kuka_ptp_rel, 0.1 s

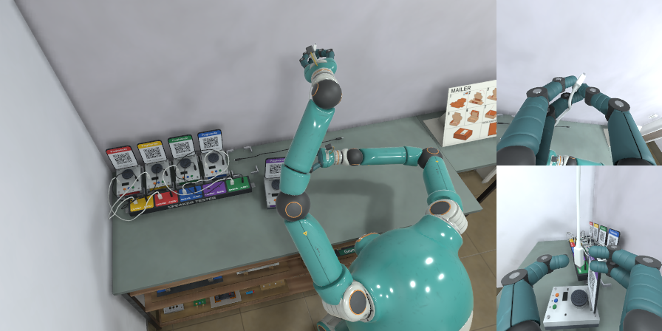R joints 69 65 -55 107 -129 -4 -68, 593 -46 244, 54 84 2, 84 -54 5, 26, tips 0 -22 129, 12 20 130, -12 21 130. L joints 145 40 -50 54 -102 65 -41, 593 -49 751, 79 -58 -20, -45 -77 45, 0, tips 0 6 145, 12 -11 148, -12 1 144. Torso joints 435. Base. Camera -23 612 1388, 49 -33 -80, -57 -82 -1

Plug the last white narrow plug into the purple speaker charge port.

R: GRIP(25.2)
